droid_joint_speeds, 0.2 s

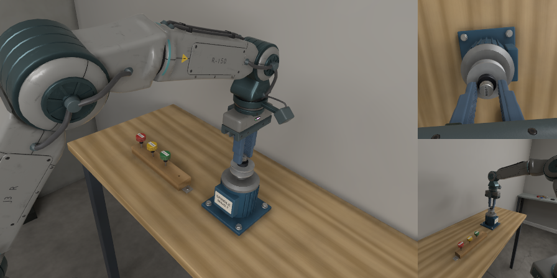R joints 86 27 29 80 -13 75 -92, 287 -498 1032, 1 -2 -100, -59 81 -2, 26. Torso joints 429. Base. Camera -243 -315 1437, 82 -16 -55, -15 -99 5

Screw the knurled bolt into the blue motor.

[0.24, 0.11, 0.41, -0.04, -0.23, 0.09, -2.06, 0.76, 0.001, 0.000, 0.000, 0.00]
